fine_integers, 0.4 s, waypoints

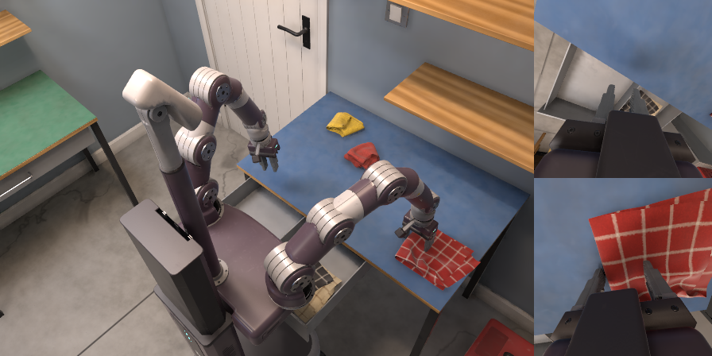R 521 -310 776, 5 -3 -100, 0 -100 3, 70. L 366 206 894, 8 -12 -99, 42 -90 14, 30. Base. Camera -301 -607 2066, 40 51 -76, 71 -70 -9
52146,-30962,77588,31068,15,741,7025,36608,20555,89428,29343,6502,767,2985,0,0,0

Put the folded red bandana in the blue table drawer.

52153,-30974,77081,31056,27,756,7025,36584,20577,89432,29338,6501,761,2985,0,1,0
